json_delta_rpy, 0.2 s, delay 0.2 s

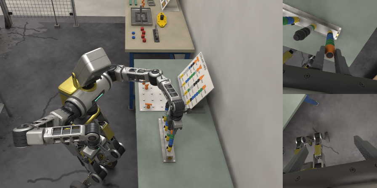R 335 -315 1094, 0 0 -100, 0 -100 0, 110. L 559 96 1014, 0 1 -100, 66 -75 0, 23. Base. Camera 829 -810 2193, -34 63 -70, 86 50 3

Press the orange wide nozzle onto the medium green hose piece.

{"left": {"position": {"x": 0.5, "y": 0.6, "z": -7.2}, "rotation": {"roll": 0.1, "pitch": 0.4, "yaw": 0.0}, "grip": 0.00}}
